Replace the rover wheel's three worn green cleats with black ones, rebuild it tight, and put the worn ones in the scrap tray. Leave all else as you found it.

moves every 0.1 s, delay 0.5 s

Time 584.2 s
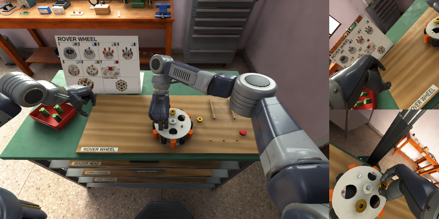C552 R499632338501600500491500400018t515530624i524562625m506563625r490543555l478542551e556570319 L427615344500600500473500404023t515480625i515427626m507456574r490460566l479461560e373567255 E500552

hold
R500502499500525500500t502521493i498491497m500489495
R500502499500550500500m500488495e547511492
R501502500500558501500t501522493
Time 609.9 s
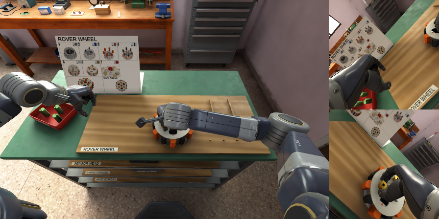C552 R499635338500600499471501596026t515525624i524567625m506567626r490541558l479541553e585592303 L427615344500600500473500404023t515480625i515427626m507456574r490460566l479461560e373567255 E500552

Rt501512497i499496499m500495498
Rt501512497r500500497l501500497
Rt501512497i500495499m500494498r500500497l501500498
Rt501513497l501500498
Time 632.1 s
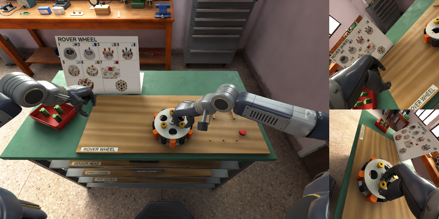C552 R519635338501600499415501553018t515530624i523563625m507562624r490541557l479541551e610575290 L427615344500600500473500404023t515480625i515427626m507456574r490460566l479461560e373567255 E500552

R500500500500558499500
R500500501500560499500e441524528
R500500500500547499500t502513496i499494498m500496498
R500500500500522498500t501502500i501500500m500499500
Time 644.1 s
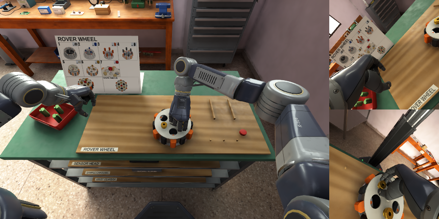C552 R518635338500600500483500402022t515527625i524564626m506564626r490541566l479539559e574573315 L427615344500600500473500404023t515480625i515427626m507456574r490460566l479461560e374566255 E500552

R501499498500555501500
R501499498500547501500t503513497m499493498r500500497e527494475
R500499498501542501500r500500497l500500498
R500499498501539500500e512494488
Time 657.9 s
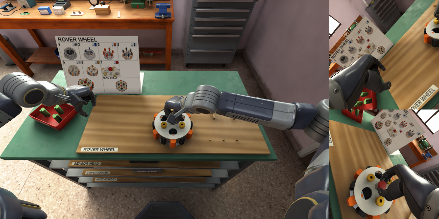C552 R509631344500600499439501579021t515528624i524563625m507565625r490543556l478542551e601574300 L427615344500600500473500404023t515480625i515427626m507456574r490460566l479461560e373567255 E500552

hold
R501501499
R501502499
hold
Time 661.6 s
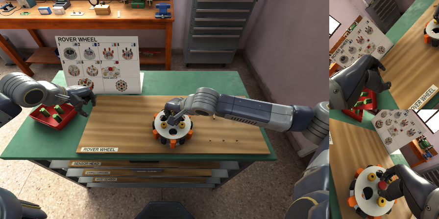C552 R509633344500600499439501579026t516526625i525566626m506567625r490543556l478542551e600576300 L427615344500600500473500404023t515480625i515427626m507456574r490460566l479461560e373567255 E500552

Ri499500499m500501500r500500504l501498504 Lt500507500i500493500
R500499499r500500502 Lt500515500i500485500
Ri500501500r500500502l501499503 Lt500523500i500478500
R501499499r500500502 Lt500525498i500476498
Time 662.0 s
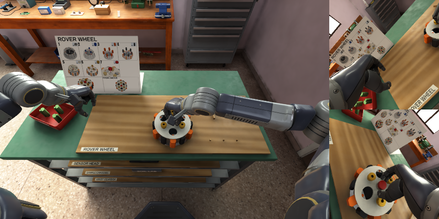C552 R509633344500600499439501579035t515521625i524572626m507572625r490542559l478540553e600575300 L427615344500600500473500404023t515480625i515427626m507456574r490460566l479461560e373566255 E500552

Lt500519498i500483498
Rr500499501l500500501
hold
hold
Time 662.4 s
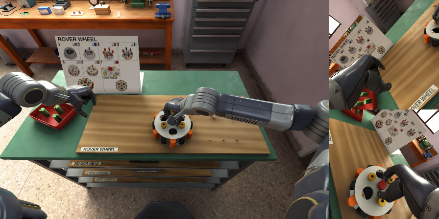C552 R509633344500600499439501579036t515521625i523572625m507573625r490541564l478539558e600575300 L427615344500600500473500404033t515486625i515420626m506456574r490460566l479461560e373566255 E500552

hold
hold
R500496499
R500490499
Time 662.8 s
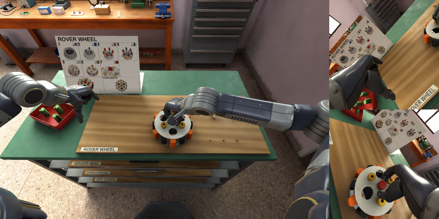C552 R509633344500600499439501579037t515521625i524573625m507573625r490541566l479539559e600575300 L427615344500600500473500404071t515512623i515395624m506456574r490460566l479461560e373566255 E500552

R501485499t500492499i500508500m500508500
R501482499t500483499i500516500m500516500
R501475499t500476500i500523500m500523500
R501467498t500474499i500525499m500526500e502479503
R510465497500502500500e509476497
R525469495500505500500
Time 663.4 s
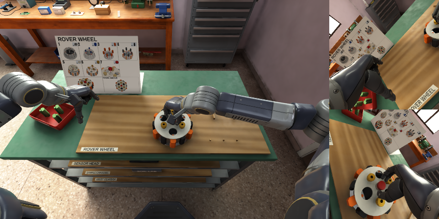C552 R509631344500600499439501579037t515521625i524573625m507573625r490540566l478539560e600574300 L427615344500600500473500404071t515513623i515396624m506456574r490460566l479461560e373567255 E500552

R541475493500509500500
R553480491500512500500e532490463
R559482490500514500500e535490454
R560483490500514500500e531492450
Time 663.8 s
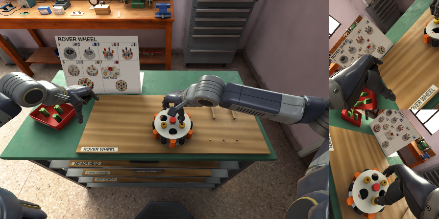C552 R509620344500600500439500579085t515497625i524597626m507597626r490540566l478539560e601568301 L427615344500600500473500404071t515513623i515396624m506456574r490460566l479461560e373567255 E500552

R557484490499513500500e526493450
R553486491499512500500e519494453
R542488493500510500500
R527492495500506499500
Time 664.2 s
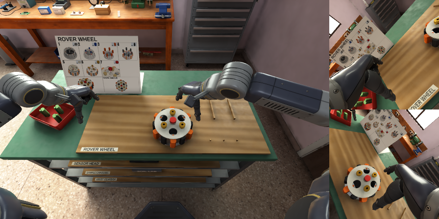C552 R525609341500600500450500587096t515488623i524605624m507606625r490540566l478539560e613561290 L427615344500600500473500404071t515513623i515396624m506456574r490460566l479461560e373567255 E500552

R515496497499503499500
R507498499
R502499500500501500500
hold
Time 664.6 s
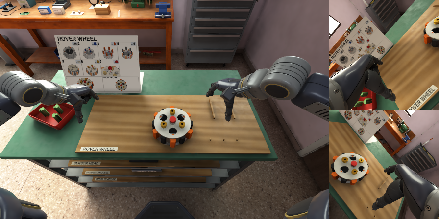C552 R550601337499600500468500595096t515488623i524605624m507606625r490540566l478539560e624557267 L426614344500600500473500404071t515513623i515396624m506456574r490460566l479461560e373566256 E500552

hold
R500500498
hold
hold
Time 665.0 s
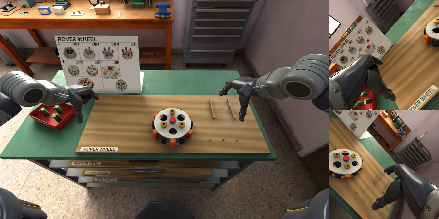C552 R559599336500600499475501597096t515488623i524605624m507606625r490540566l478539560e626557260 L426614345500600500473500404071t515513623i515396624m506456574r490460566l479461560e373566256 E500552

hold
R499500499 L499500499
hold
hold
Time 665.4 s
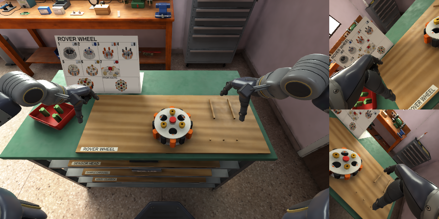C552 R559599336500600499475501597096t515488623i524605624m507606625r490540566l478539560e626557260 L426614344500600500473500404071t515513623i515396624m506456574r490460566l479461560e373566256 E500552

R500499499
L500499499
hold
hold
hold
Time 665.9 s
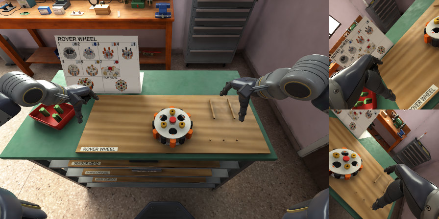C552 R558599336500600499475501597096t515488623i524605624m507606625r490540566l478539560e626557260 L426614344500600500473500404071t515513623i515396624m506456574r490460566l479461560e373566255 E500552

hold
hold
hold
hold
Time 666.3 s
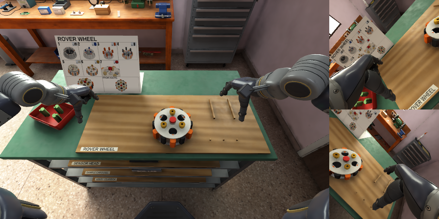C552 R558599336500600499475501597096t515488623i524605624m507606625r490540566l478539560e626557260 L426614344500600500473500404071t515513623i515396624m506456574r490460566l479461560e373566255 E500552

hold
hold
hold
hold
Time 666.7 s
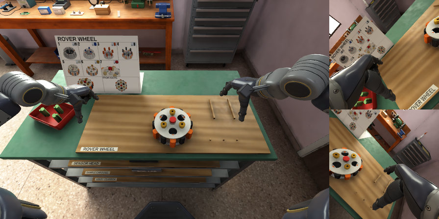C552 R558599336500600499475501597096t515488623i524605624m507606625r490540566l478539560e626557260 L426614344500600500473500404071t515513623i515396624m506456574r490460566l479461560e373566255 E500552

done
